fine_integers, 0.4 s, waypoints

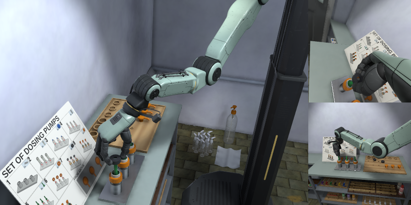R 518 621 171, 0 0 -100, 80 60 0, 31, tips 20 29 149, 31 79 150, 7 78 150, -13 52 67. Camera 267 1446 883, 13 -86 -50, -98 -17 4
51784,62130,17122,14068,28082,-6,3083,1987,2856,14881,3083,7850,14995,747,7847,15050,-1346,5200,6724

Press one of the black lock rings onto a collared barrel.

51715,61985,16279,14019,27984,80,1595,2061,4487,14511,2989,7201,14815,807,6993,14717,-1345,5208,6726
